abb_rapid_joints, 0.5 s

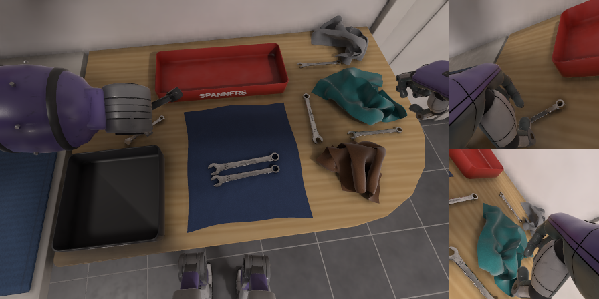R joints 74 95 -72 120 42 -29 31, 447 -401 99, 16 -21 -96, 94 34 9, 9, tips 17 30 106, 18 64 108, 6 43 75, -10 40 66. L joints 95 50 -101 124 29 -97 125, 433 205 24, 0 0 -100, -73 -69 0, 8, tips 17 -30 107, 18 -63 108, 7 -43 74, -10 -41 66. Torso joints 391. Base. Head 0 66. Camera 158 0 496, 41 0 -91, 0 -100 0
T_ROB_R: MoveAbsJ [74.0,95.0,-71.8,119.8,42.1,-28.6,30.7], vmax, fine, tool0;
T_ROB_R: g_MoveTo 9.1;
T_ROB_R: Set_thumb [17.5,29.5,106.2];
T_ROB_R: Set_index [18.0,64.2,107.9];
T_ROB_R: Set_middle [6.1,43.2,74.5];
T_ROB_R: Set_ring [-9.7,40.2,66.2];
T_ROB_L: MoveAbsJ [94.8,49.6,-100.9,124.2,28.9,-97.0,125.4], vmax, fine, tool0;
T_ROB_L: g_MoveTo 7.9;
T_ROB_L: Set_thumb [17.1,-30.4,107.0];
T_ROB_L: Set_index [17.6,-63.4,107.9];
T_ROB_L: Set_middle [6.5,-43.0,73.7];
T_ROB_L: Set_ring [-10.0,-40.7,65.6];
Set_torso [390.8];
Set_base [0.0,0.0,0.0];
Set_head [0.0,66.0];

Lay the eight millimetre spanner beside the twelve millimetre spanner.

T_ROB_R: MoveAbsJ [73.3,94.6,-71.4,119.2,53.5,-32.1,38.7], vmax, fine, tool0;
T_ROB_R: Set_thumb [17.5,29.7,106.1];
T_ROB_R: Set_index [17.9,64.3,108.0];
T_ROB_R: Set_middle [6.1,43.2,74.6];
T_ROB_R: Set_ring [-9.8,40.2,66.9];
T_ROB_L: g_MoveTo 7.7;
T_ROB_L: Set_thumb [17.1,-30.2,106.9];
T_ROB_L: Set_index [17.5,-63.2,107.9];
T_ROB_L: Set_middle [6.5,-43.1,73.0];
T_ROB_L: Set_ring [-10.0,-40.7,64.8];
Set_base [-0.1,0.0,0.0];
Set_head [0.0,65.9];
